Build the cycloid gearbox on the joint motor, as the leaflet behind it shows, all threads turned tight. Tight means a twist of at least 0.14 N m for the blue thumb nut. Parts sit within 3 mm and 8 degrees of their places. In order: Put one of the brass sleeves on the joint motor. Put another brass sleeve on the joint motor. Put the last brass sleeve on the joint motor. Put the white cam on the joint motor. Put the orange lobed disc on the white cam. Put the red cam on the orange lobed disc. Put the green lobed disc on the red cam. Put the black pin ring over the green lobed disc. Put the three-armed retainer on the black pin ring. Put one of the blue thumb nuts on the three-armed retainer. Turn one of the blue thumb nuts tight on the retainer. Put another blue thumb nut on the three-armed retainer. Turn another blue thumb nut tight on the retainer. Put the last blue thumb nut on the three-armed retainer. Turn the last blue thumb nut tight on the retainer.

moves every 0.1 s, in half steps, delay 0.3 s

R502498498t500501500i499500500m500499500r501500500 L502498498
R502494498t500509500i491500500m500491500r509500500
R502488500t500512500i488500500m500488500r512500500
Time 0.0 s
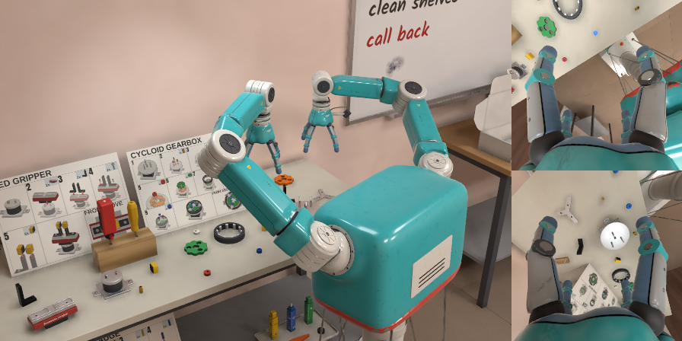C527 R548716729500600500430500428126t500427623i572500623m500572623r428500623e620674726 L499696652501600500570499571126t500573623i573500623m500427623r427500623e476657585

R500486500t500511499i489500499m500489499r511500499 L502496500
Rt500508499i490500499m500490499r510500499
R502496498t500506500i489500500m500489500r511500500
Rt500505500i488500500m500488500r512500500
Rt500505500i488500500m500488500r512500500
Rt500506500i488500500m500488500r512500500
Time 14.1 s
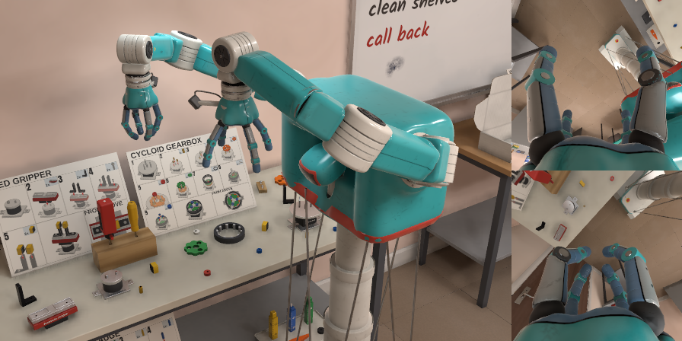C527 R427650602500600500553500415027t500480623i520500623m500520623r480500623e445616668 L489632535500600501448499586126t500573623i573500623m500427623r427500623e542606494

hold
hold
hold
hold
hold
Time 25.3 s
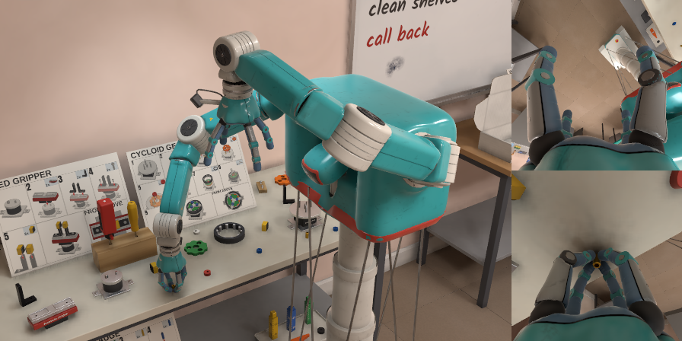C527 R433781617500600500561500421009t500488623i511500623m500511623r489500623e451681669 L489632537500600501450499586126t500573623i573500623m500427623r427500623e542606495

Rt500517489i474500481m500476483r526500481
R502488500t500516490i476500483m500478485r524500483
R502470500t500515491i477500484m500479486r523500484
R499448504t500514491i478500484m500480486r522500485
R501430512i478500485m500480487
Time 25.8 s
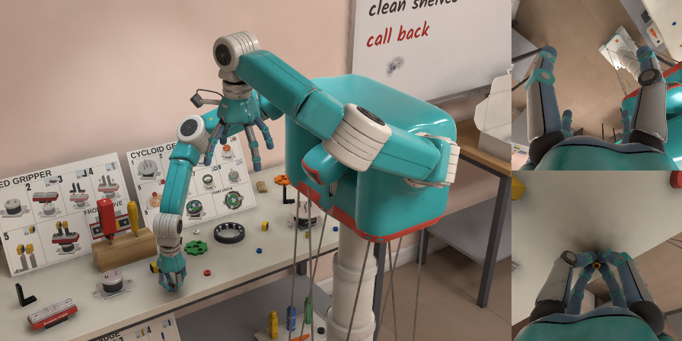C527 R433781617500600500561500421004t500491622i509500622m500508621r491500622e451681669 L489632537500600501450499586126t500573623i573500623m500427623r427500623e542606495

R501420520t500513492i479500486r521500486
R500418527m500481488
R498426529
R500440527
R500452518i480500486r520500486
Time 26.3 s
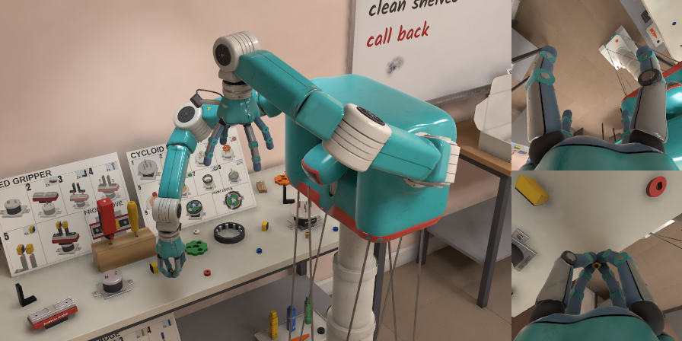C527 R433769618500600500561500421004t500491622i509500622m500509621r491500622e448671676 L489632537500600501450499586126t500573623i573500623m500427623r427500623e542606495

R501464512
R500478508
R501490504
hold
hold
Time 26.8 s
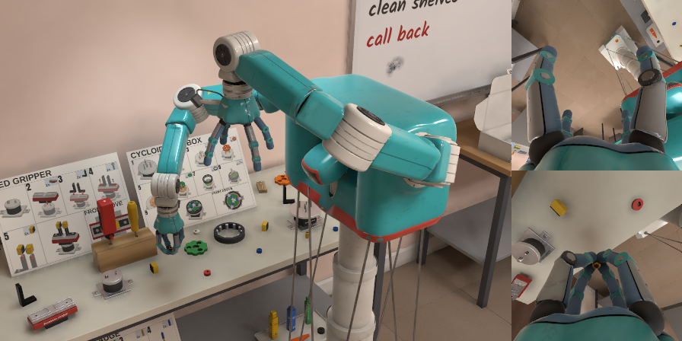C527 R433753624500600499561500421004t500491622i509500622m500509622r491500622e448661685 L489632537500600501450499586126t500573623i573500623m500427623r427500623e542606495

B498500500
B492500500
B484500501
B476500502
R507494505 B467500502
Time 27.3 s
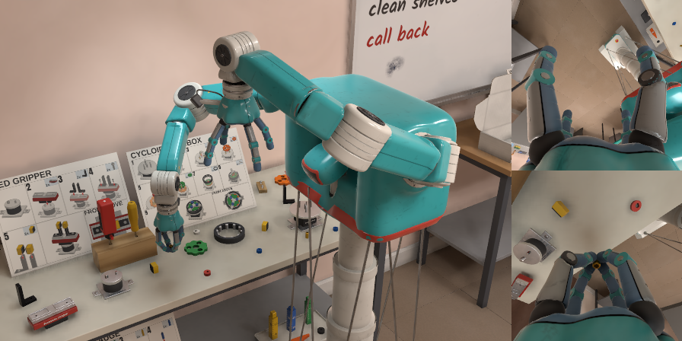C527 R433752625500600500561500421004t500491622i509500622m500509622r491500622e448661686 L489633537500600501450499586126t500573623i573500623m500427623r427500623e542606495

B459500503
B452500504
B446500504
B440500504
B436500505
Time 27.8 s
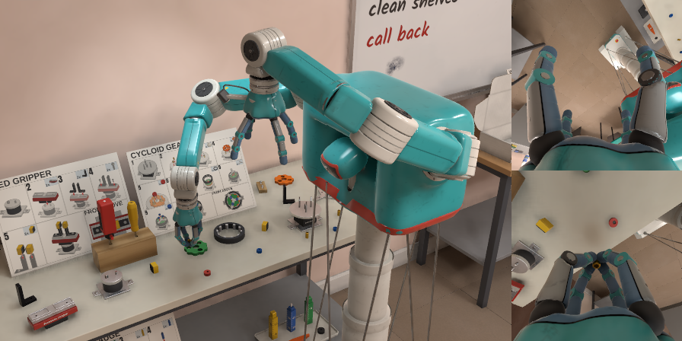C527 R445752632500600500562500421004t500491622i509500622m500509622r491500622e461661693 L502632544500600501449499586126t500573623i573500623m500427623r427500623e556606503

B432500505
B429500506
B429500506
B429500506
B429500506
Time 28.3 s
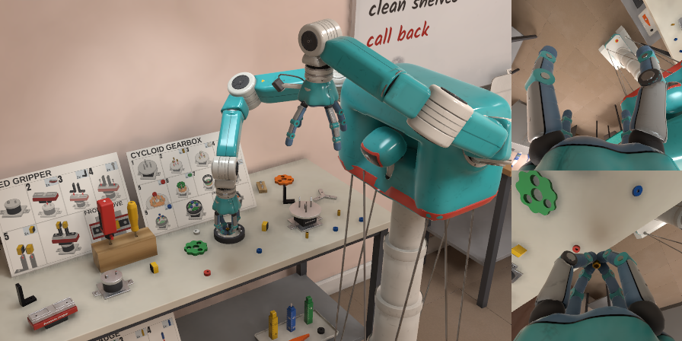C527 R476751649500600500563500422004t500491622i509500622m500509622r491500622e487661709 L534632562500600501448499585126t500573623i573500623m500427623r427500623e584606519

B432500506
B435500506
B439500506
B445500506
B451500506
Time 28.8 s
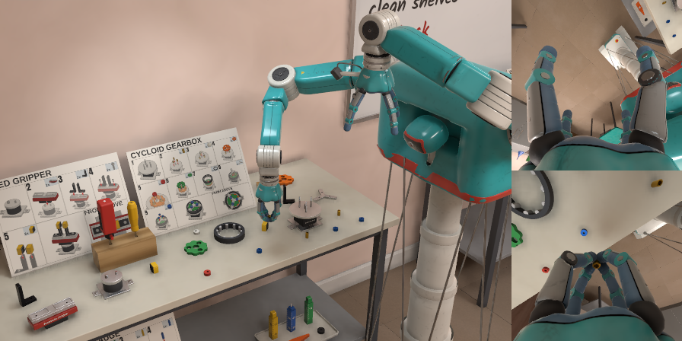C527 R505751666500600500564500423004t500491622i509500622m500509622r491500622e518661727 L564632579500600501447499585126t500573623i573500623m500427623r427500623e618606539

B459500506
B466500506
B473500506
B482501505
B491501504
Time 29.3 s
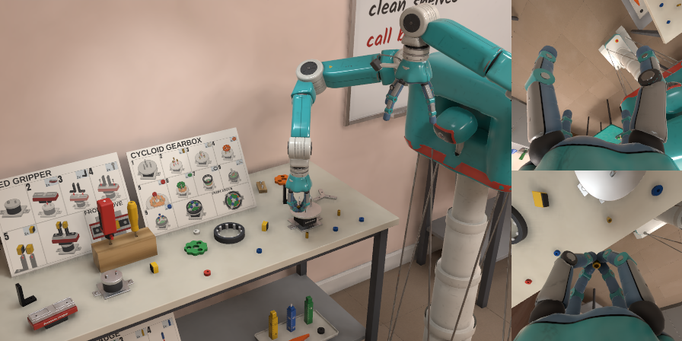C527 R529751680500600500564500423004t500491622i509500622m500509622r491500622e541661741 L588632594500600501446499584126t500573623i573500623m500427623r427500623e642606554

hold
hold
hold
hold
hold
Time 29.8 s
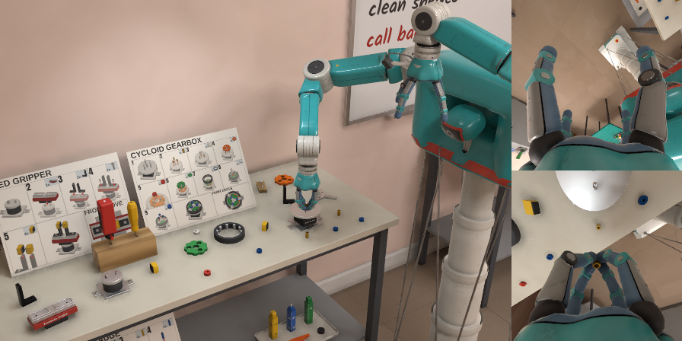C527 R535751683500600500565500424004t500491622i509500622m500509622r491500622e547661745 L596632598500600501445499584126t500573623i573500623m500427623r427500623e651606559

hold
hold
R500498500
hold
B500500500
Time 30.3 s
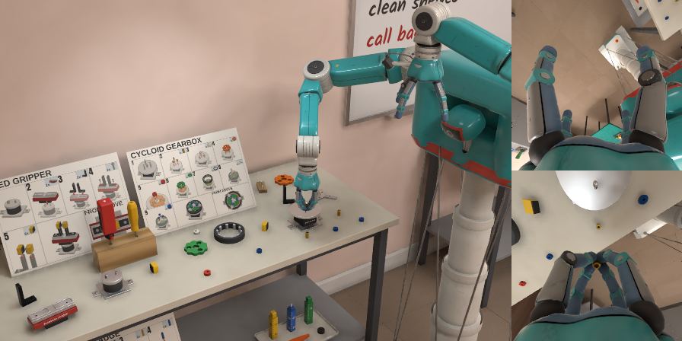C527 R535751683500600500565500424004t500491622i509500622m500509622r491500622e547661744 L596632598500600501445499584126t500573623i573500623m500427623r427500623e651606559

R502496510
R505498523500498500500
R507498541500496500500
R510496555500494500500
R510496561500492500500
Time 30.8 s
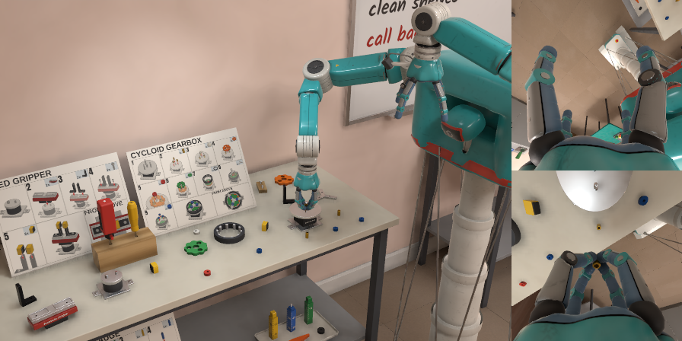C527 R535751684500600500565500424004t500491622i509500622m500509622r491500622e547661745 L596632598500600501445499584126t500573623i573500623m500427623r427500623e651606559

R509498559500492500500
R508498554500492500500
R506496546500494500500
R506496534
R505498523500498500500
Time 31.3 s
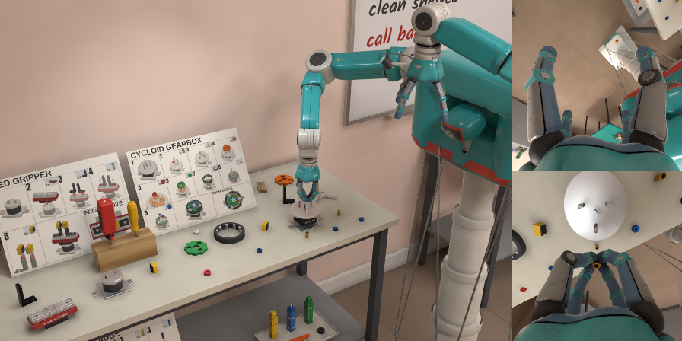C527 R537751699500600500570500429004t500491622i509500622m500509622r491500622e550657756 L596632598500600501445499584126t500573623i573500623m500427623r427500623e651606559

R504498516
hold
hold
hold
hold
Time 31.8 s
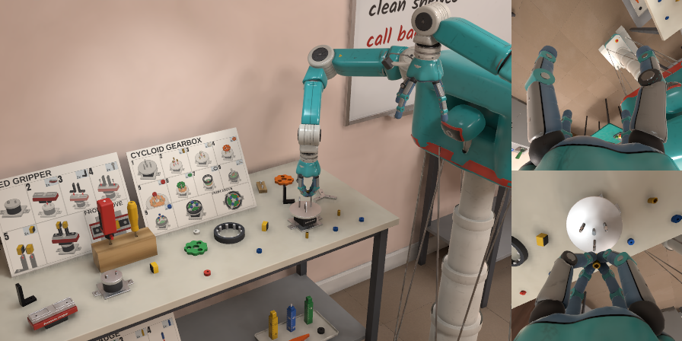C527 R538751706500600500572500430004t500491622i509500622m500509622r491500622e553654762 L596632598500600501445499584126t500573623i573500623m500427623r427500623e651606559

R496512501
R494526499
R496526501
R498518502
R500516502
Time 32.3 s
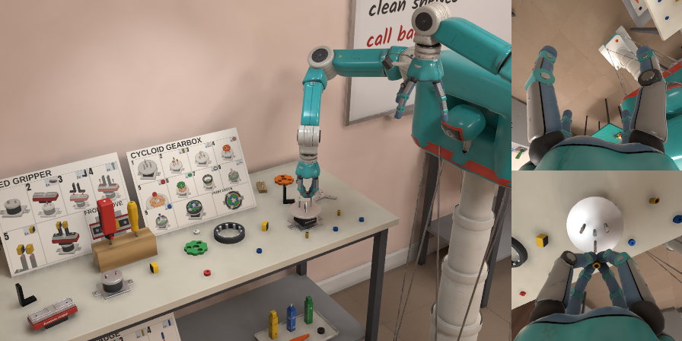C527 R537753706500600500572500430004t500491622i509500622m500509622r491500622e553655762 L596632598500600501445499584126t500573623i573500623m500427623r427500623e651606559

R502518500
R502522500
R502524500
R500522502
R500518502e498508492
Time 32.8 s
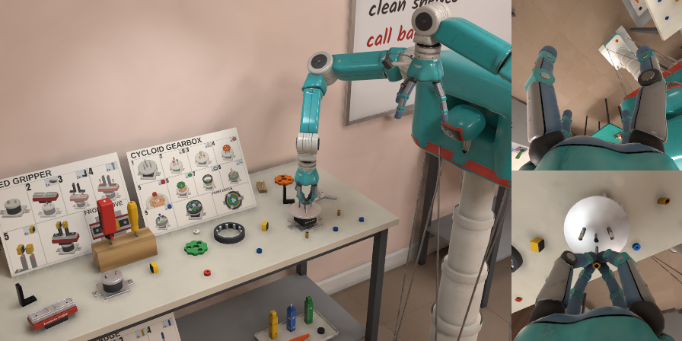C527 R537759706500600500572500431004t500491622i509500622m500509622r491500622e552659760 L596632598500600501445499584126t500573623i573500623m500427623r427500623e651606559

R500516502e498508492
R500512500e498508492
R500510500
R500506500
R500502502
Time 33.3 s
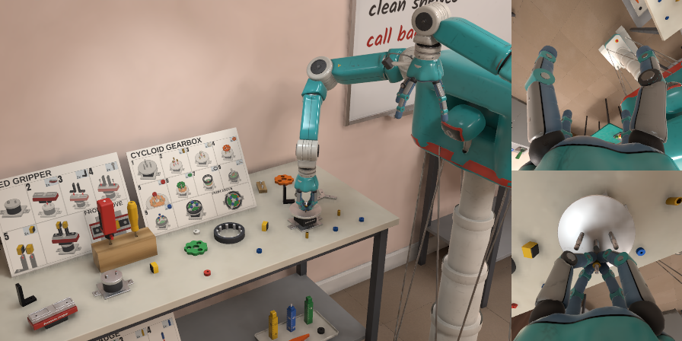C527 R537765706500600500572500431004t500491622i509500622m500509622r491500622e552663758 L596632598500600501445499584126t500573623i573500623m500427623r427500623e651606559

hold
Ri479500485r520500487
hold
Rt500510495i483500490m500486492r515500491
R500498500502500502500t500503498i494500497m500495497r506500497
R500498500506500501500t500499500i501500500m500501500r499500500
Rt500498500i502500500m500502500r498500500
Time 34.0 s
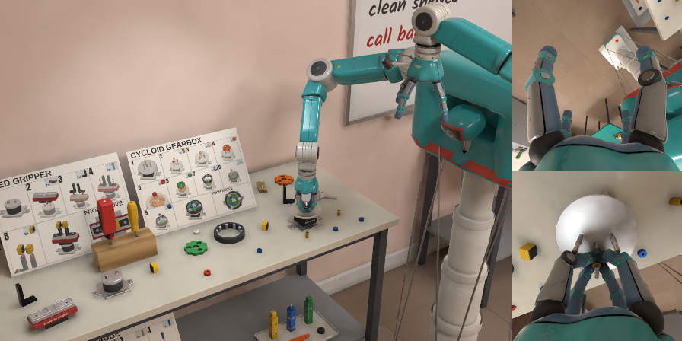C527 R537767706500600500572500431004t500491622i509500622m500509622r491500622e552664757 L596632598500600501445499584126t500573623i573500623m500427623r427500623e651606559

R502496502t500497500i503500500m500503500r497500500
R502482502t500496500i504500500m500504500r496500500
R502462502t500492500i508500500m500508500r492500500
R502442500500494500500t500493501m500507501r492500501
R502434500500488500500i506500501m500506501
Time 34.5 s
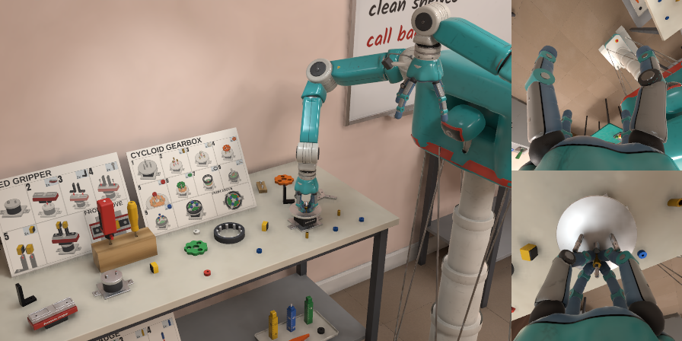C527 R537766706500600503572502431011t500488622i512500623m500512622r488500622e552664756 L596632598500600501445499584126t500573623i573500623m500427623r427500623e651606559

R502442498500478500500
R501456496500468498500
R499468488500462498500t500499500i501500500
R502478481502462498500
R503490477502462500500
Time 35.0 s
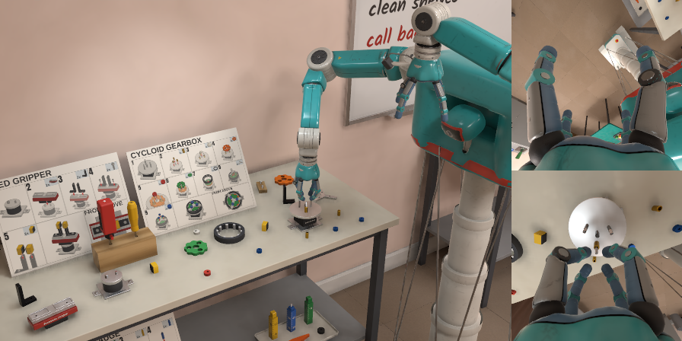C527 R537752705499600503580502440026t500480623i520500623m500520623r480500623e552656760 L596632598500600501445499584126t500573623i573500623m500427623r427500623e651606559

R503500475500462500500e488500474
R501506475500462498500e488502472
R499510478502462498500e490508474
R501512479502462500500e493514477
R501512479500462500500
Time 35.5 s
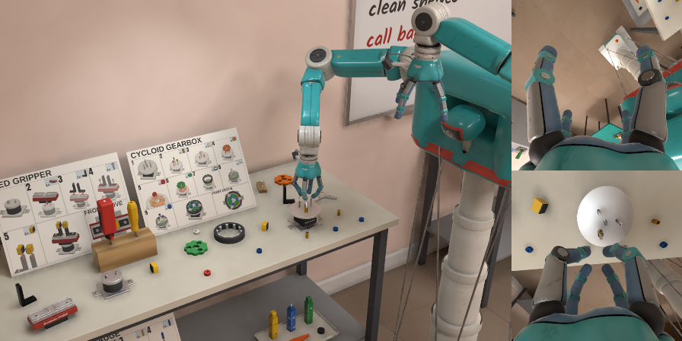C527 R537750700500600503596501472027t500479623i521500623m500520623r480500623e550654757 L596632598500600501445499584126t500573623i573500623m500427623r427500623e651606559

R503514479500462498500
R501512479500462498500
R501512479500462500500
R501512479500462500500
R501514479500462498500
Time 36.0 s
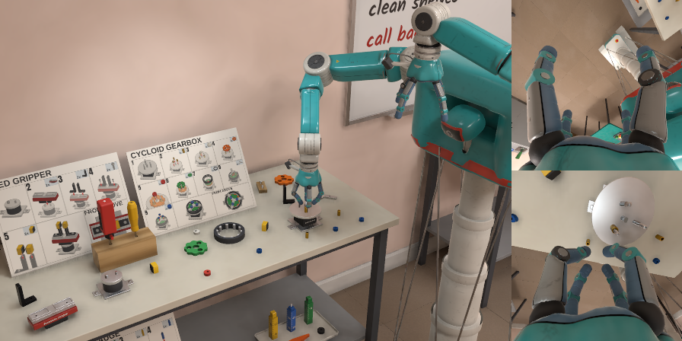C527 R537753694500600504600500504027t500479623i521500623m500520623r480500623e548657750 L596632598500600501445499584126t500573623i573500623m500427623r427500623e651606559

R501514479500462498500
R502516481500462500500
R500518484500462500500
R501524485500462498500
R502526489500464498500
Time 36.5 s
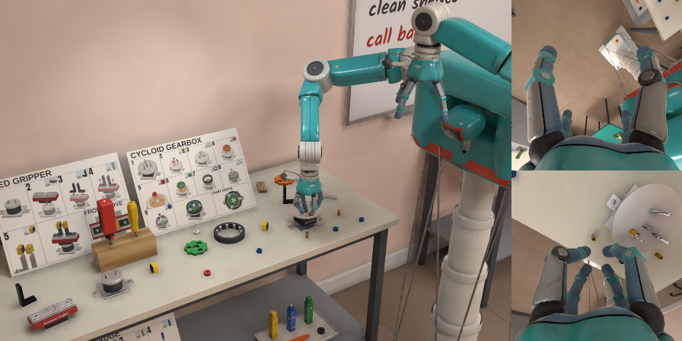C527 R537758688500600504591498542027t500479623i521500623m500520623r480500623e547661744 L596632598500600501445499584126t500573623i573500623m500427623r427500623e651606559

R503526493500468498500
R502522498500474500500
R500512500500486500500
R502502500
R502498500498500500500
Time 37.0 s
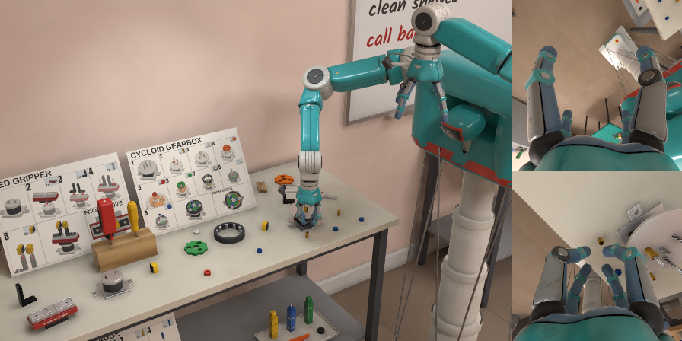C527 R537765685500600504572497569027t500479623i521500623m500520623r480500623e547665738 L596632598500600501445499584126t500573623i573500623m500427623r427500623e651606559

hold
hold
hold
R500504508500500502500
R500514516501500504500
R500524516e502508498
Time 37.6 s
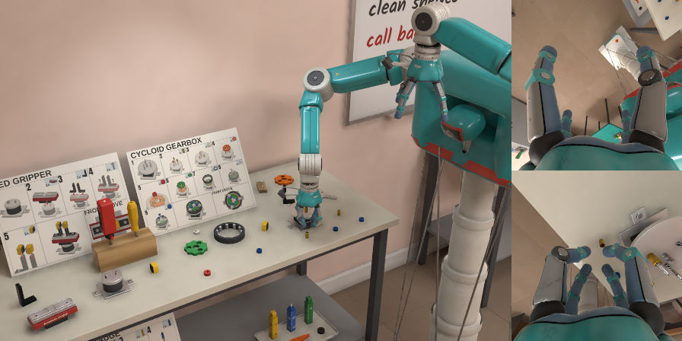C527 R537766684500600503569498572027t500479623i521500623m500520623r480500623e547666738 L596632598500600501445499584126t500573623i573500623m500427623r427500623e651606559

R501532512
R501534506
R501534504
R502528500
R502524500
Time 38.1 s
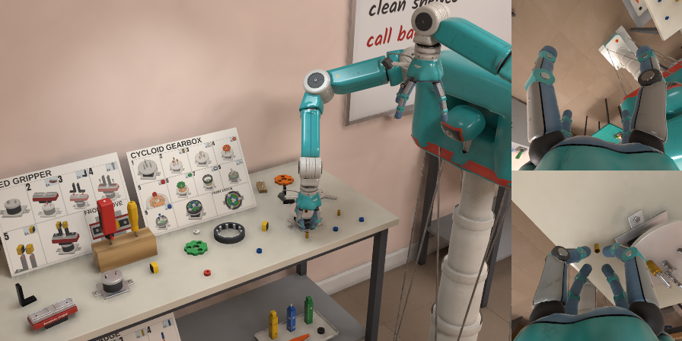C527 R537772687498600504569499572027t500479623i521500623m500520623r480500623e547668737 L596632598500600501445499584126t500573623i573500623m500427623r427500623e651606559

R502518502
R500512502
R500504500
hold
hold
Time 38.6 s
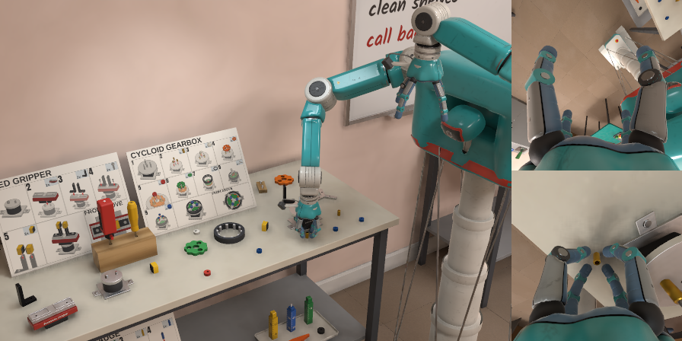C527 R537780688498600504569499572027t500479623i521500623m500520623r480500623e549674735 L596632598500600501445499584126t500573623i573500623m500427623r427500623e651606559

hold
Rt500508500i491500500m500492500r509500500
Rt500505499i495500498m500496498r505500498
Rt500513494i481500490m500481490r519500490
Rt500504500i495500500m500496500r505500500
Rt500501502i500500503m500501503r500500503
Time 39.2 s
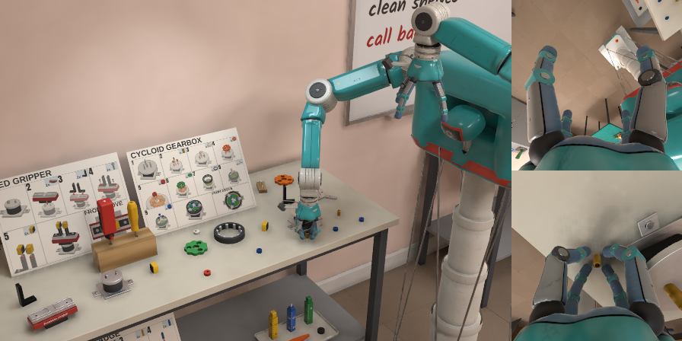C527 R537781687498600504569499572025t500481623i519500623m500519623r481500624e549675735 L596632598500600501445499584126t500573623i573500623m500427623r427500623e651606559

Rt500502499i495500497m500496498r506500497
Rt500514490i478500483m500479484r522500483
Rt500526480i464500468m500465469r536500467
R502490502i466500470m500467472r534500469
R502474502
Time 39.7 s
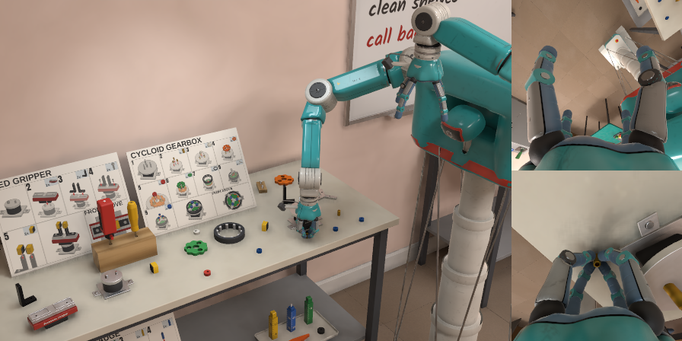C527 R537780687498600504569499572009t500489622i511500622m500511622r490500622e549675735 L596632598500600501445499584126t500573623i573500623m500427623r427500623e651606559

R500454502498496500500t500524481
R500434500500492500500i466500469
R503420503500484500500m500468471r534500469
R504406507500476500500
R506406519502472498500
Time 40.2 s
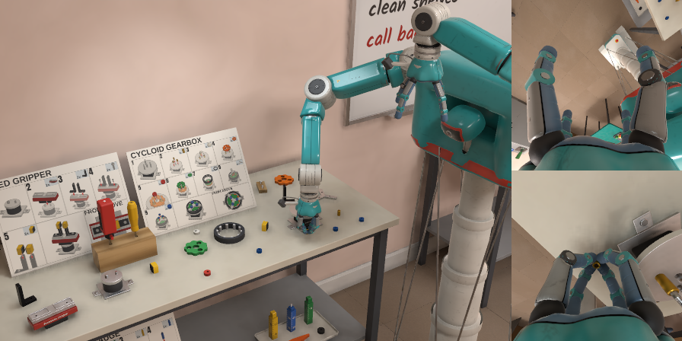C527 R537776688498600503569499573003t500491620i509500620m500508620r492500620e548671737 L596632598500600501445499584126t500573623i573500623m500427623r427500623e651606559

R508410535502470498500
R510428555500468498500e511438559
R515454575500470498500e518444563
R517478582500472498500e525462564
R516492578500476498500
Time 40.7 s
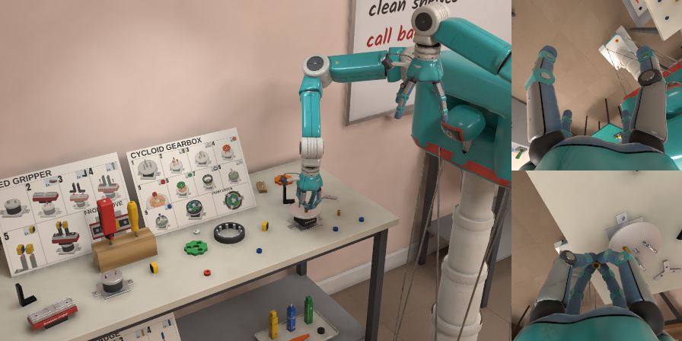C527 R537753691498600503552498586003t500491620i509500620m500508620r492500621e547655747 L596632598500600501445499584126t500573623i573500623m500427623r427500623e651606559

R514506562500482498500
R510520543500486498500
R506526527500488498500
R501524514500492500500
R501516506
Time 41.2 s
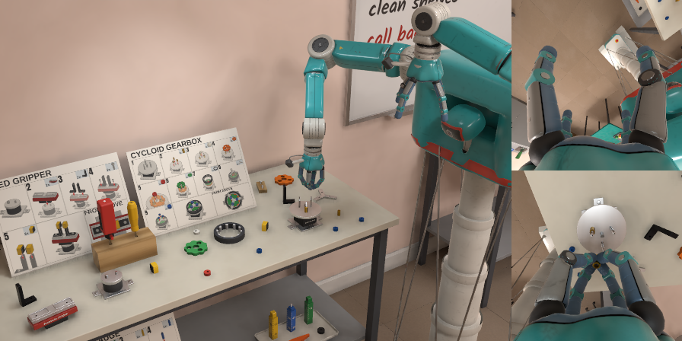C527 R541747711499600502530499595003t500491620i509500620m500508620r492500621e553645763 L596632598500600501445499584126t500573623i573500623m500427623r427500623e651606559

hold
hold
hold
hold
hold
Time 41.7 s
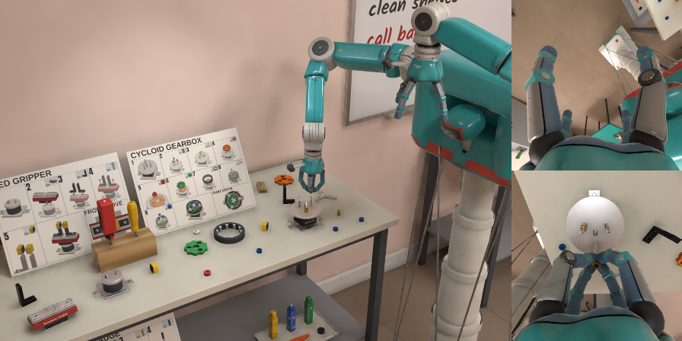C527 R541753715499600502524498597003t500491620i509500620m500508620r492500621e553648764 L596632598500600501445499584126t500573623i573500623m500427623r427500623e651606559

R502508500498500498500
R502516500496500499500
R502518500
R500514500
R500516500
R500520500
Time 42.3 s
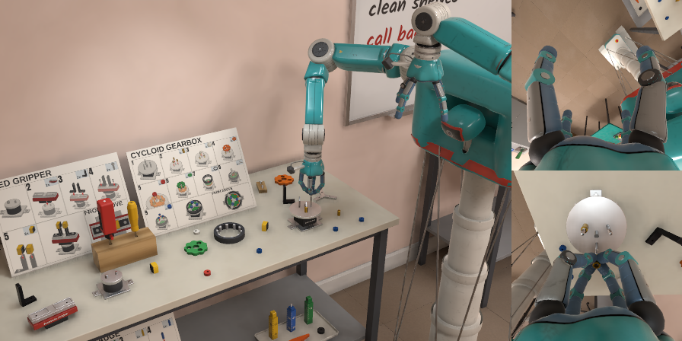C527 R542755714500600500524500597003t500491620i509500620m500508620r492500621e553649763 L596632598500600501445499584126t500573623i573500623m500427623r427500623e651606559

R502524502
R502524502
R500520500
R500518500
R500516500
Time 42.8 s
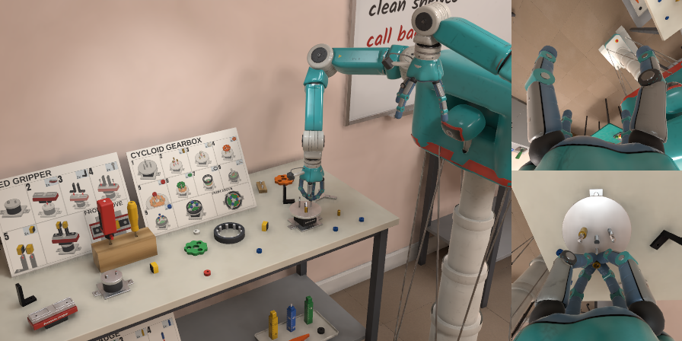C527 R542761714500600500524500597003t500491620i509500620m500508620r492500621e552653762 L596632598500600501445499584126t500573623i573500623m500427623r427500623e651606559

R500514500r534500467
R500510500
R500506500
R500502500
hold
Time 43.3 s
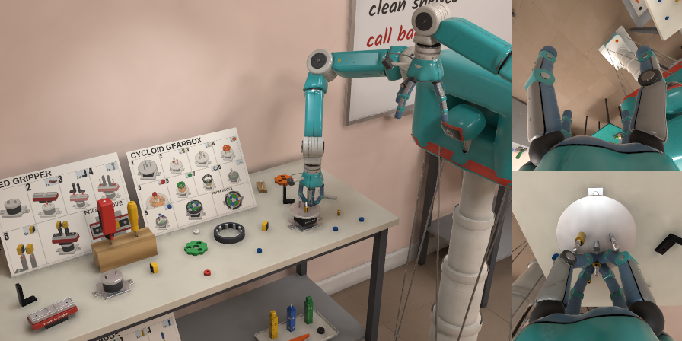C527 R542766714500600500524500597003t500491620i509500620m500508620r492500621e552657760 L596632598500600501445499584126t500573623i573500623m500427623r427500623e651606559

hold
Rt500519487i473500478m500474480r528500477
Rt500507496i489500494m500490495r511500494
Rt500499500i501500500m500501500r499500500
Rt500498500i502500500m500502500r498500500
Rt500497500i503500500m500502500r498500500
Rt500496500i503500500m500503500r497500500
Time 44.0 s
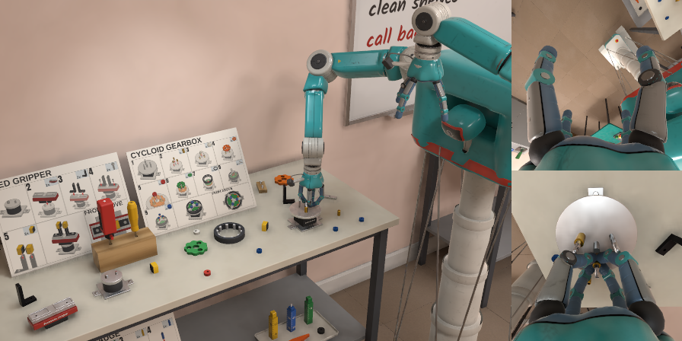C527 R541767714500600500524500597004t500491621i509500621m500509620r491500621e552657760 L596632598500600501445499584126t500573623i573500623m500427623r427500623e651606559

Rt500491501i508500501m500507501r491500501
Rt500489502i508500502m500508502r491500501
Rt500490502m500507502
Rt500492502i504500501r496500501
hold
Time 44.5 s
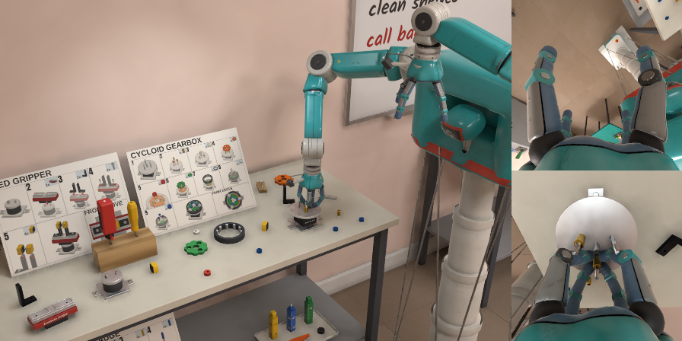C527 R541767714500600500524500597015t500485621i514500621m500514621r486500621e552658760 L596632598500600501445499584126t500573623i573500623m500427623r427500623e651606559

hold
R500494500t500498501
R500480500t500499501m500501500
R500462500e499474506
R502440502500496500500t500503499e504458516
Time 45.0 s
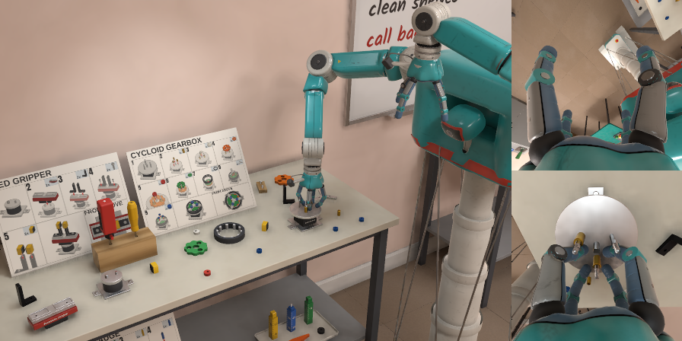C527 R542767714500600500524500597032t500475623i521500623m500520623r479500623e552658760 L596632598500600501445499584126t500573623i573500623m500427623r427500623e651606559

R509424502500492500500t500504499e510450524
R533440511500480500500i498500499m500497499r503500499e512456528
R560470521500470498500t500507497i491500496m500491496r509500496
R576502526500464498500t500502499i498500499m500498499r502500499
R576520526500464500500t500500501i503500502m500503502r497500502
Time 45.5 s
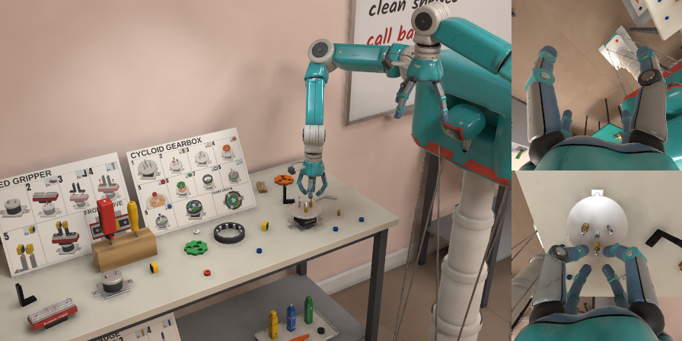C527 R542755714499600500521500598031t500476623i521500623m500521623r479500623e553649763 L596632598500600501445499584126t500573623i573500623m500427623r427500623e651605559

R574532526500464500500
R567534524500466500500t500499501
R551538517500474500500
R533540511500480500500m500501500r499500500
R516534507500486500500
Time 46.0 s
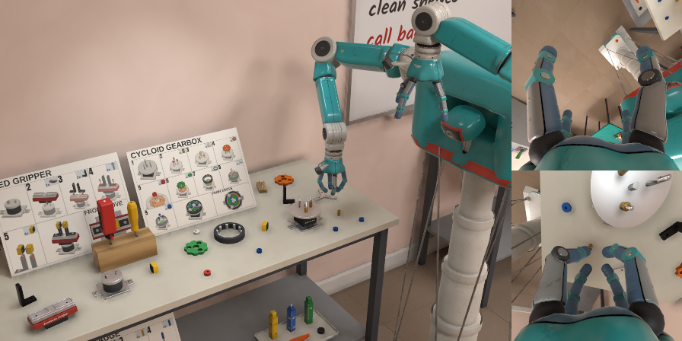C527 R562757721500600500487500599028t500479623i520500623m500520623r480500623e557649769 L596632598500600501445499584126t500573623i573500623m500427623r427500623e651606559

R507526503500490500500
R502512502
hold
hold
hold
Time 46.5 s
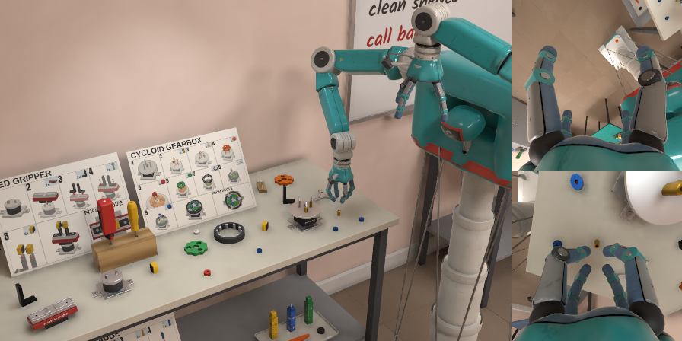C527 R568766723500600500472500596029t500479623i521500623m500521623r479500623e557656769 L596632598500600501445499584126t500573623i573500623m500427623r427500623e651606559

hold
R500512500e495510489
R500526502e495520485
R500536502
R502540502
R500538502
R500534502
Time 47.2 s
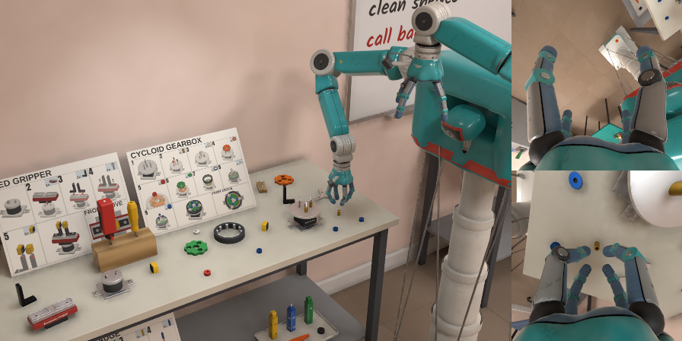C527 R568769724500600500472500596029t500479623i521500623m500521623r479500623e556658767 L596632598500600501445499584126t500573623i573500623m500427623r427500623e651606559

R500524500
R502516500
R500508500
R500502502
hold
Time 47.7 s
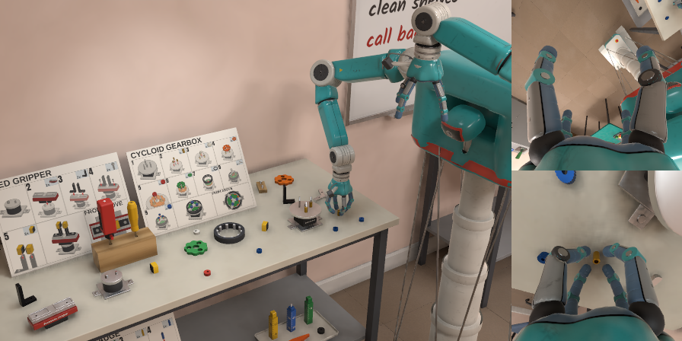C527 R568779724500600500472500596029t500479623i521500623m500521623r479500623e556666764 L596632598500600501445499584126t500573623i573500623m500427623r427500623e651606559

hold
hold
Rt500509500i491500500m500491500r509500500
Rt500504499i494500498m500494498r506500498
Rt500514493i480500489m500479489r521500489
Rt500505500i495500500m500494500r506500500
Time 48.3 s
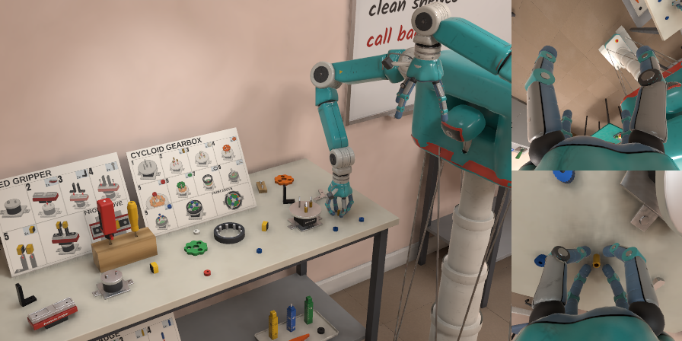C527 R568781724500600500472500596029t500479623i521500623m500521623r479500623e556667764 L596632598500600501445499584126t500573623i573500623m500427623r427500623e651606559

Rt500501502i500500503m500500503r500500503
Rt500502499i495500497m500496498r505500497
Rt500514489i478500483m500478483r522500483
Rt500526480i465500469m500465469r535500469
R502488500t500525482m500467472
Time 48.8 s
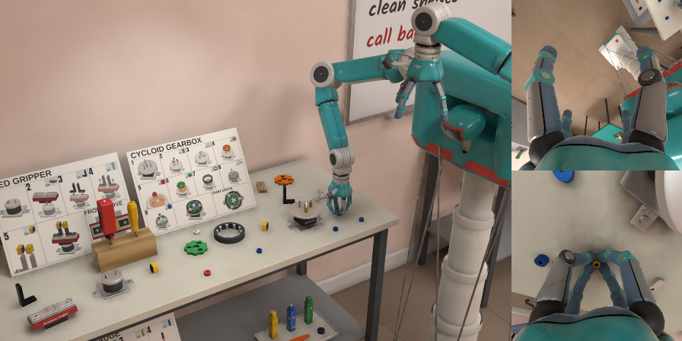C527 R568780724500600500472500596009t500488623i512500622m500511622r489500623e556667764 L596632598500600501445499584126t500573623i573500623m500427623r427500623e651606559

R502472500t500525482i466500471m500467471r534500470
R498452500t500525481i466500470m500467470r534500469
R496432499i466500469e497448513
R483418496t500524481i466500469m500467470r534500469
R465412491t500524482i467500470m500468471r533500470
